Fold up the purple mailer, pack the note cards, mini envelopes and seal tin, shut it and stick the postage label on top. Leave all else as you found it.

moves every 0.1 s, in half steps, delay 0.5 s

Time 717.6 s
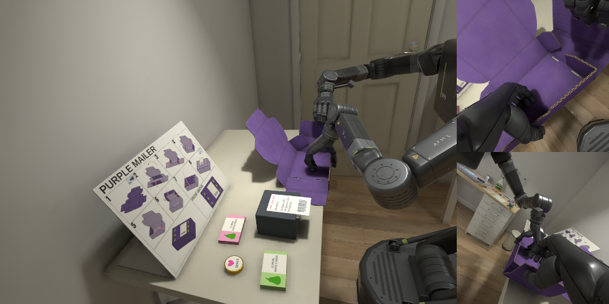C527 R585610504486592464465461415025t515527624i521567625m504567625r488568622l472570609e668577571 L569635466522597492584477451055t515489624i521419625m504420625r488425622l472423609e579599380

R528514571494500502500
R535516592492502503500t499500500
R534512590491500505500
R531516587489500506500t501499500
R527526580489500504500e533502503
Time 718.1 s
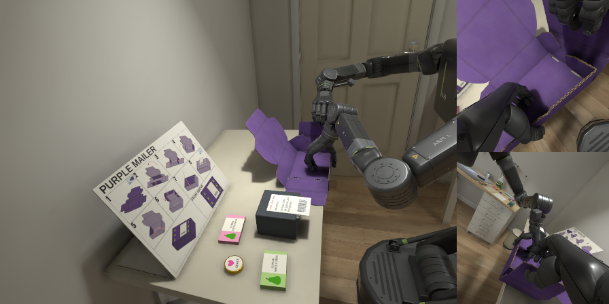C527 R584609504486592465465462414024t515529624i521567625m504567625r488568622l472570609e668576571 L569635466522597492584477451054t515489624i521419625m504420625r488425622l472423609e579599380

R519546572491500503500e519508500
R511560555491500503500e502522495
R501566533491500503500t500499500e493530492
R493558511494500502500
R481530481
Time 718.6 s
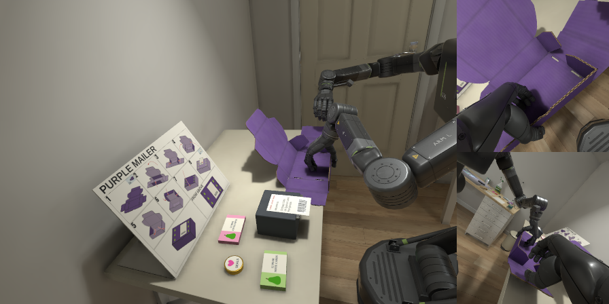C527 R593614528482588457466453418024t515528624i521567625m504567625r488568622l472570609e682578573 L569635466522597492584477451054t515489624i521419625m504420625r488425622l472423609e579599380

R471496460
R467466450504500499500
R463456445506500498500
R460454442511500494500i500501501m500507503
R459458438514498493500m500508503
